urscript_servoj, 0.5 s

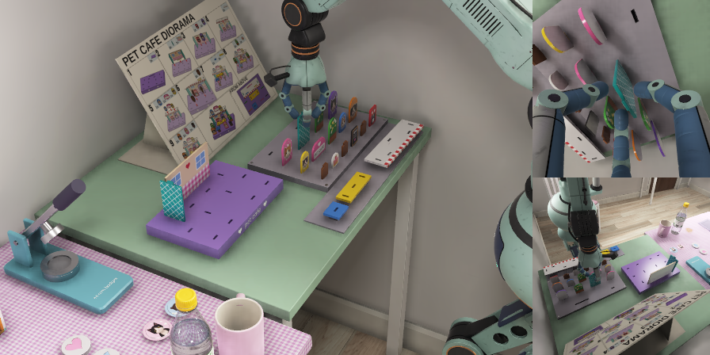R joints 21 38 86 5 48 43, 508 -207 80, 0 1 -100, 38 -93 -1, 34, tips 0 -25 146, 21 13 146, -21 12 146. Torso joints 240. Base. Camera 16 1254 981, 31 -76 -57, -93 -35 -4
servoj([0.3747, 0.6663, 1.4944, 0.0906, 0.8301, 0.7536])
rq_move(195)
set_thumb([0.000, -0.025, 0.146])
set_index([0.021, 0.013, 0.146])
set_middle([-0.021, 0.012, 0.146])
set_torso([0.240])
set_base([0.000, 0.000, 0.0000])

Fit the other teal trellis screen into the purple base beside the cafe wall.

servoj([0.3730, 0.6694, 1.4975, 0.0888, 0.8201, 0.7556])
rq_move(208)
set_thumb([0.000, -0.021, 0.146])
set_index([0.018, 0.011, 0.146])
set_middle([-0.017, 0.010, 0.146])
